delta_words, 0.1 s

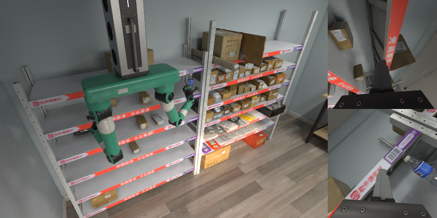R 181 631 1539, -9 -47 88, 46 76 46, 0. L -458 678 1200, 11 -33 94, 4 -94 -34, 0. Base. Camera 2165, -1 52 85, 100 3 0

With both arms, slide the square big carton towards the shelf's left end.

R left 26 up 63 near 7 tipaway 7 ccw 8 tipright 12 L right 10 up 55 away 15 tipaway 3 cw 5 tipleft 13 B500500500
